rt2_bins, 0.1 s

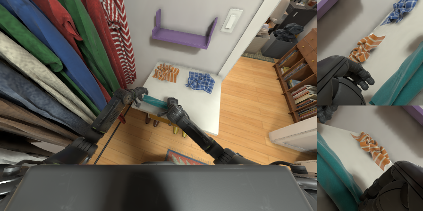R 501 -52 866, 27 0 -96, 96 -2 27, 0, tips 13 33 106, 18 43 106, 4 41 106, -11 38 102, -23 40 92. L 562 115 878, 21 -14 -97, -81 53 -25, 42, tips 13 -12 105, 17 -67 105, 3 -67 105, -10 -67 102, -23 -69 92. Base. Head 0 57. Camera 123 27 1457, 54 -2 -84, 0 -100 2

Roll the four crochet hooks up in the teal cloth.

0 128 128 128 128 128 128 255 128 128 128 128 128 128 128 128 128 128 128 128 128 128 128 129 128 131 131 130 128 122 128 128 128 128 128 128 128 128 128 128 128 128 128 128 128 128 128 128 128 128
